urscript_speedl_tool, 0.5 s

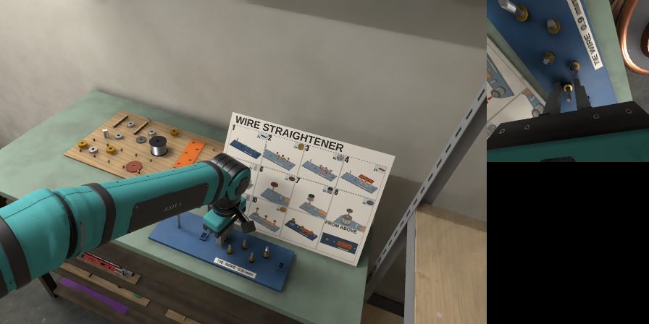R -2 737 523, 0 100 0, -60 0 -80, 23. Camera 763, 4 67 74, 100 -7 0

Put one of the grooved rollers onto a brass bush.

speedl(in_tool([-0.046, 0.007, -0.106, 0.00, 0.00, 0.00]), a=5)
rq_move(201)
